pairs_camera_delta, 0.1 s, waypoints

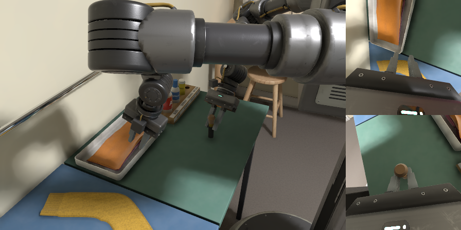R 137 38 1050, -38 92 -2, -80 -32 50, 19. L -103 75 855, -30 69 66, 84 51 -15, 26. Base. Camera 685, -1 -83 -56

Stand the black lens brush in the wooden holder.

R: position x=+2 y=-43 z=-7 rotation rx=+0.8 ry=+0.3 rz=-0.3 grip=-9 | L: position x=+0 y=+0 z=+1 rotation rx=-0.2 ry=+0.1 rz=-0.2 | base forward=+0 left=+0 turn_left=+0.0
